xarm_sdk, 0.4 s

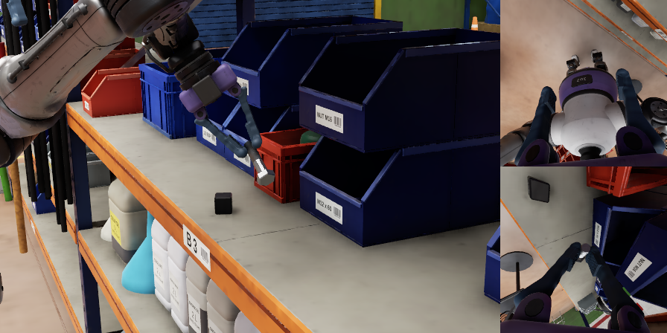R 299 -516 128, 12 -53 -84, 35 -77 54, 10. L 305 -48 315, 0 0 -100, 0 -100 0, 100. Camera -739 -949 405, 89 37 -27, 38 -93 -2
right.set_servo_cartesian([298.9, -516.3, 128.4, 147.2, 5.3, 21.2])
right.set_gripper_position(85)
left.set_servo_cartesian([304.5, -47.8, 315.5, 179.9, 0.0, 0.1])
left.set_gripper_position(850)

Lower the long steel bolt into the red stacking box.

right.set_servo_cartesian([343.2, -494.9, 165.2, 150.1, -15.6, 3.6])
right.set_gripper_position(0)
left.set_servo_cartesian([304.6, -47.7, 315.4, 179.9, 0.0, 0.1])
